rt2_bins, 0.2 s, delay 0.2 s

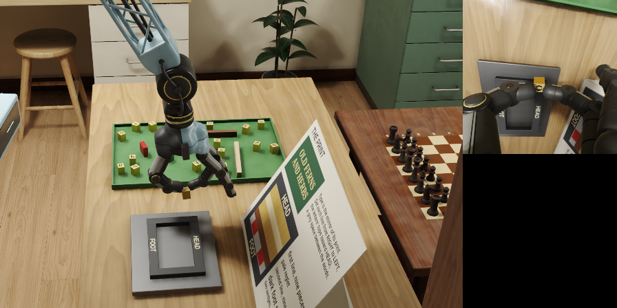R 585 50 87, 7 2 -100, 97 24 7, 9, tips 0 -18 158, 30 95 176, 0 14 160, -30 95 176. Camera 698 -1245 1030, -1 84 -55, 100 3 3

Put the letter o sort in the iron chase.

0 131 83 125 129 127 121 255 128 128 128 128 128 128 128 128 128 128 128 128
